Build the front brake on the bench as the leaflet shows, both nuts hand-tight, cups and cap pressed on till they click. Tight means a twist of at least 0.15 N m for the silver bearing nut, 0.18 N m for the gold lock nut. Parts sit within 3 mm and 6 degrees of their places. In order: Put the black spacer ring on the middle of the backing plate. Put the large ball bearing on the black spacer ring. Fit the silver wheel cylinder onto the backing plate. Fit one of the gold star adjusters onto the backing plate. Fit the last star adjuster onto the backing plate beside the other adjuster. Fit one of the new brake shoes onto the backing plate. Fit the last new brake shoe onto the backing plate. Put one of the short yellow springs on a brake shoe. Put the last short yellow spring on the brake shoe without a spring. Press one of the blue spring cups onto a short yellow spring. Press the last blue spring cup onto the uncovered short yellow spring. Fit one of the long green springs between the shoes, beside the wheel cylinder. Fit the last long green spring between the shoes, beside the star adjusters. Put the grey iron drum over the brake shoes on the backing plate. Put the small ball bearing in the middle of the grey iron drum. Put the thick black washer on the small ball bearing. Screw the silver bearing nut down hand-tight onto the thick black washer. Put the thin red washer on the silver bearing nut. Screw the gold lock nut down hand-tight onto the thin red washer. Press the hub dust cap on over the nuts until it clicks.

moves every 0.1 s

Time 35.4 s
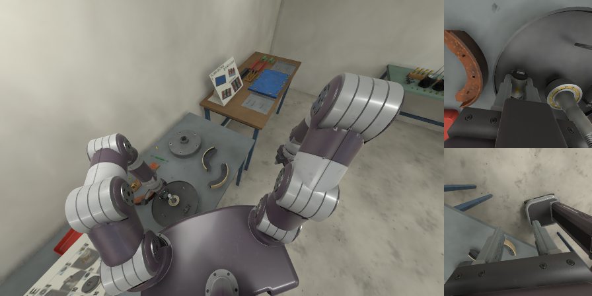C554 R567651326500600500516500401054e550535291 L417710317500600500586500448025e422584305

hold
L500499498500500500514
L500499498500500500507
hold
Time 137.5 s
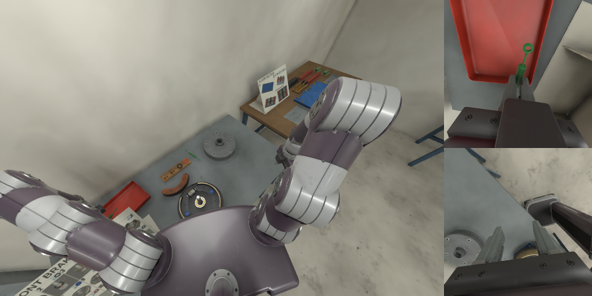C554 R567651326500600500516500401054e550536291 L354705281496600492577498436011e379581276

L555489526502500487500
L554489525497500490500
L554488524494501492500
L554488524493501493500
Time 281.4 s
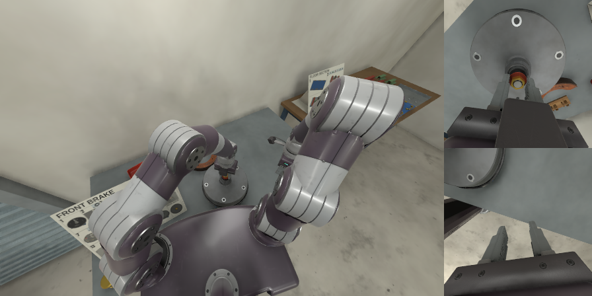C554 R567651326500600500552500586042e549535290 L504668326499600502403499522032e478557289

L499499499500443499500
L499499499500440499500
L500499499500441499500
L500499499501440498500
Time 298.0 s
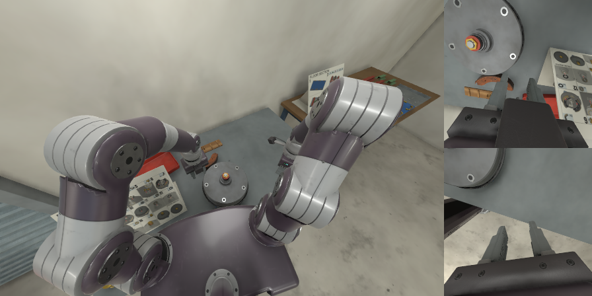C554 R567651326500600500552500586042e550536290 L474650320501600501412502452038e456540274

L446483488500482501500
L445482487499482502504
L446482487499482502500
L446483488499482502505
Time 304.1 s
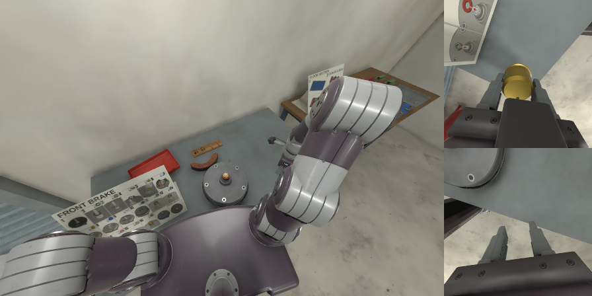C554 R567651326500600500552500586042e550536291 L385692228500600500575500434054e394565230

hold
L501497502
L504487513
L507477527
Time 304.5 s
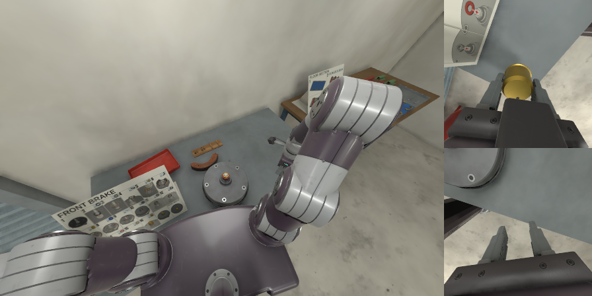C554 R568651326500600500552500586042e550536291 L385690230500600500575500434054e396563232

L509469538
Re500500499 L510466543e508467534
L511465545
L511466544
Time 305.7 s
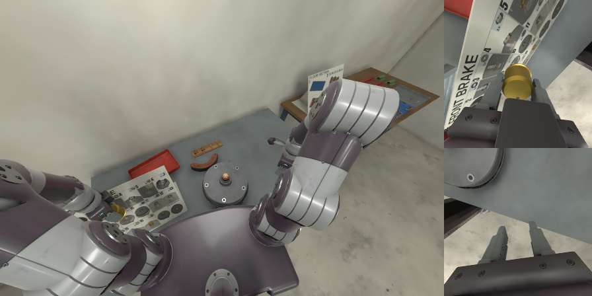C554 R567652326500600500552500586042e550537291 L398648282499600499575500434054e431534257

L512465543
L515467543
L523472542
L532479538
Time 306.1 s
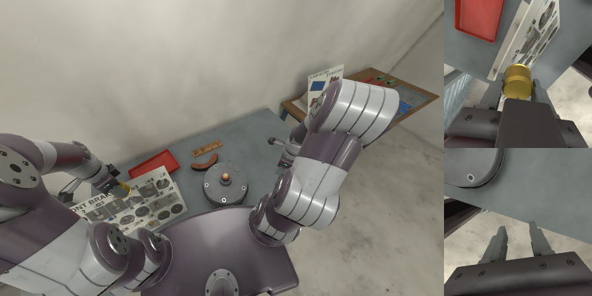C554 R567652326500600500552500586042e550537291 L404635299499600499575500434054e437532257

L542491531
L548502524
L552510517
L554513514
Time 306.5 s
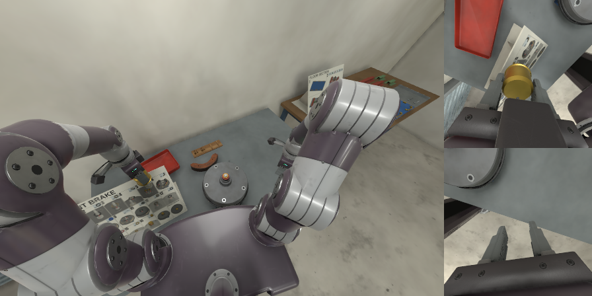C554 R567652326500600500552500586042e550537291 L423634310498600499575501434054e441532260

L554514512
L553514512
L553515512
L553515512
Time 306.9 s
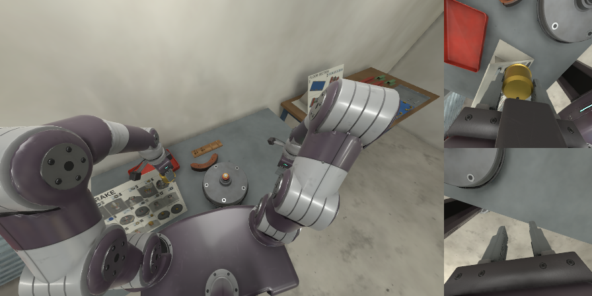C554 R567652326500600500552500586042e550537291 L445641315498600499575501434054e446534266

L553514512
L554514512
L555515512500500498500
L554515511
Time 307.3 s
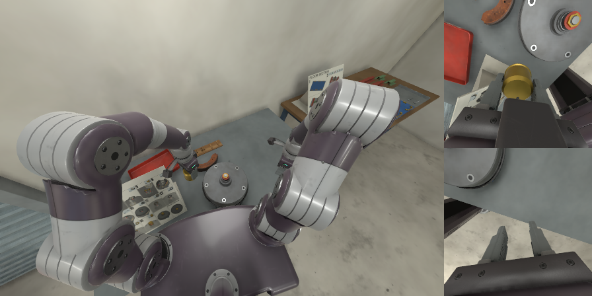C554 R567652326500600500552500586042e550537291 L468647320498600499575501434054e455538275

L553515511
L553515512
L553515512
L552514511
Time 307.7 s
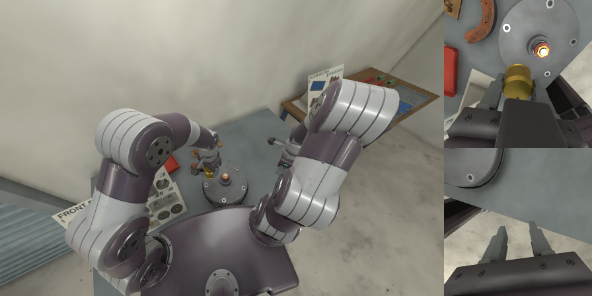C554 R567652326500600500552500586042e550537290 L490654325498600499575501434054e467545284

L546512510
L537510508
L523506505501501499500
L509502501
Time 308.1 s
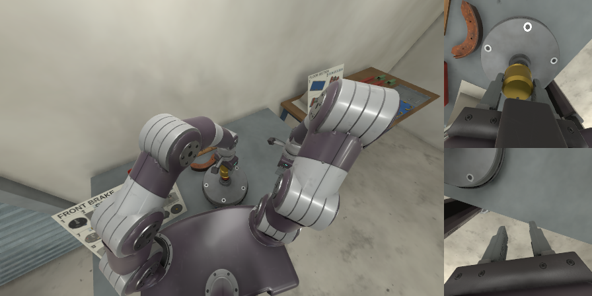C554 R567652326500600500552500586042e549536290 L505658329499600500574501433054e476552288

hold
L499499499
hold
L500499499
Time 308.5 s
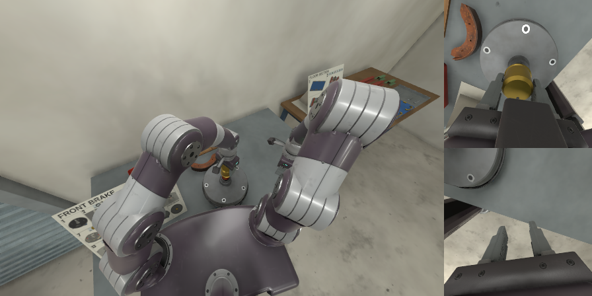C554 R567652326500600500552500586042e550537290 L506658329499600500574500433054e477552288

hold
hold
L499499498
L498499498
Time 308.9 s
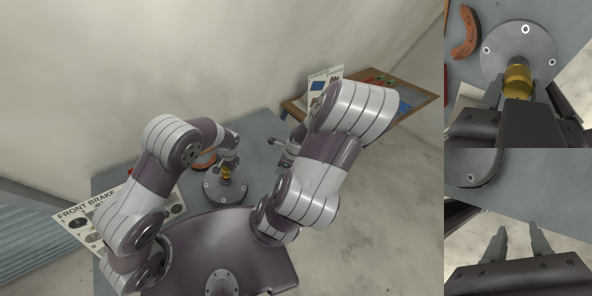C554 R567652326500600500552500586042e549537290 L506659329499600500574501433054e477552288

hold
L499499498
hold
hold
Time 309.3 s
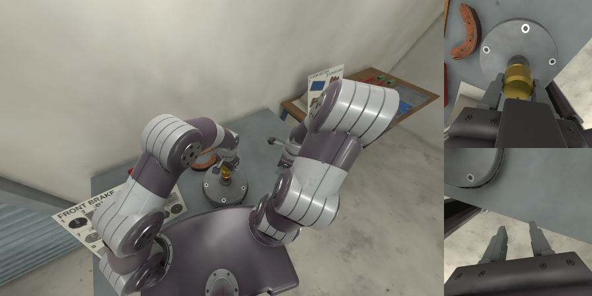C554 R567652326500600500552500586042e549537290 L506659328499600500574501433054e477552288

L497504495
L495509491501500500500
L496511493
L498511497
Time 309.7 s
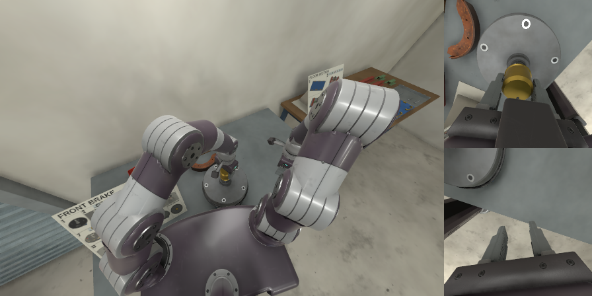C554 R567652326500600500552500586042e549537291 L505662326499600501574501433054e477552288

L500515499
L500519499
L499520499
L499519499
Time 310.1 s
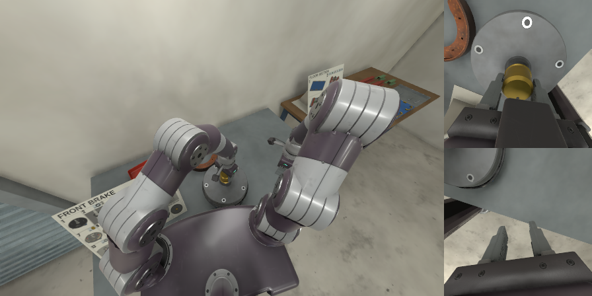C554 R567652326500600500552500586042e549537290 L505670326499600500574501433054e479557291

L499513499
L499508499
L499506499
L499507499
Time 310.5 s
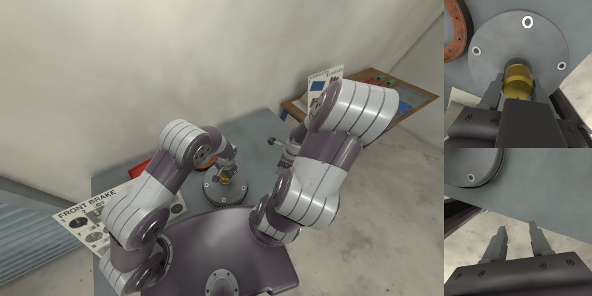C554 R567652326500600500552500586042e550537291 L505673327499600500574501433054e481559293

L499508499
hold
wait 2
L499504499
L499502499
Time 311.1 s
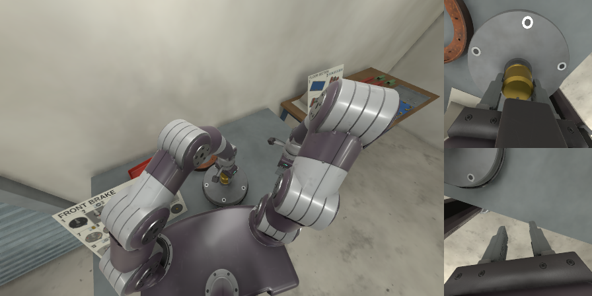C554 R567652326500600500552500586042e550537291 L505673327500600501574501433054e480559293

L499499499
L499497499
hold
hold
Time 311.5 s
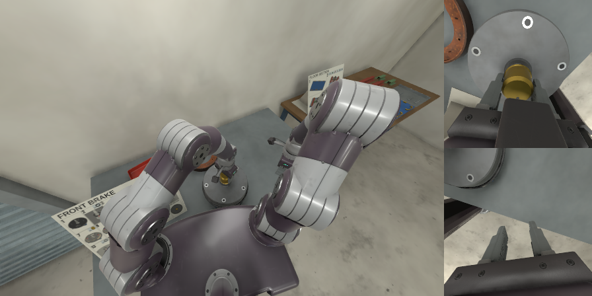C554 R567652326500600500552500586042e549536290 L504673326500600501574501433054e480559292

L499497499500500500514
L499497499500500500511
hold
hold
L499499499
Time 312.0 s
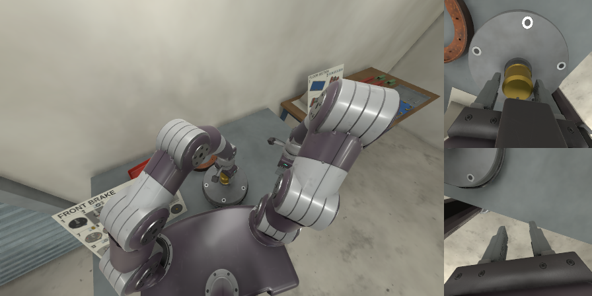C554 R567652326500600500552500586042e549537290 L504672326500600501574501433065e480559292

L499495499
L499489499
L499478498
L499471498
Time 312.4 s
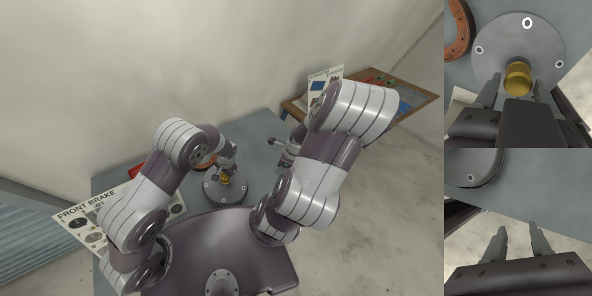C554 R567652326500600500552500586042e549537290 L504668326500600501574501433065e478556290

L499479498
L499491499
hold
hold
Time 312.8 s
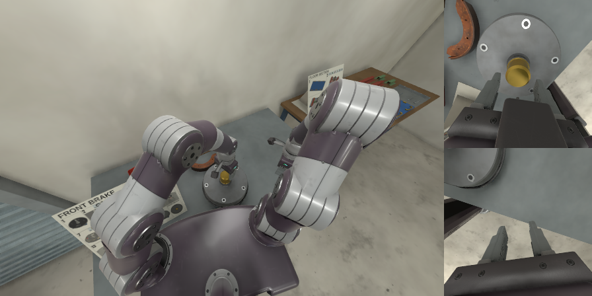C554 R567652326500600500552500586042e549537291 L504662326500600501574501433065e477553288

hold
hold
L494486491
L489472483
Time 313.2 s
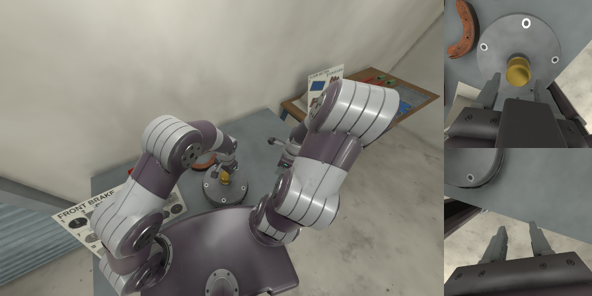C554 R567652326500600500552500586042e549537290 L504662326500600501574501433065e476551287

L485462478500500499500
L483459475
L485462477
L487468481499500502500
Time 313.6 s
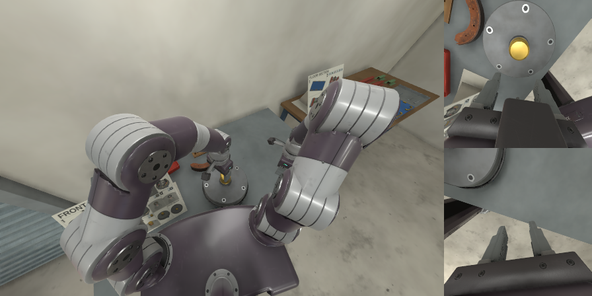C554 R567652326500600500552500586042e550537291 L498645317501600501574500433065e467540274

L492481489
hold
L499498499
hold
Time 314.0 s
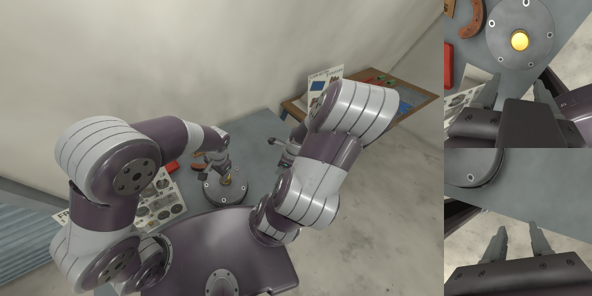C554 R567652326500600500552500586042e549537291 L496640314499600501574501433065e465538271

L499499499
hold
hold
hold
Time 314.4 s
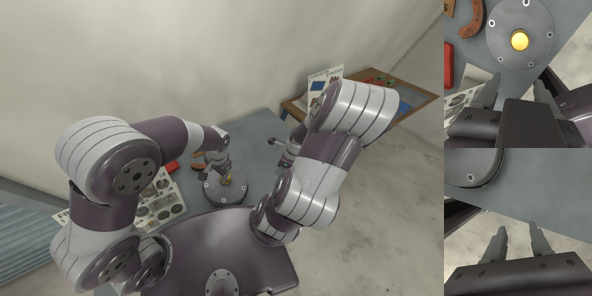C554 R567652326500600500552500586042e550537291 L496640314499600500574501433065e465538271

hold
hold
hold
hold
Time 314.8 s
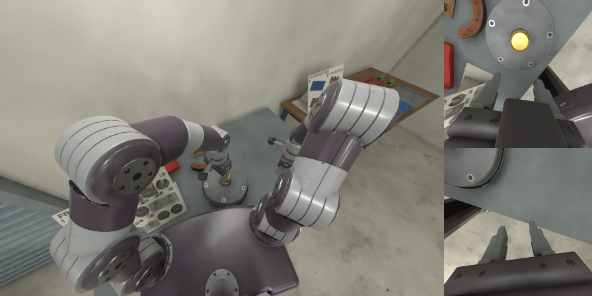C554 R567652326500600500552500586042e549537291 L496640314499600500574501433065e465538271

done
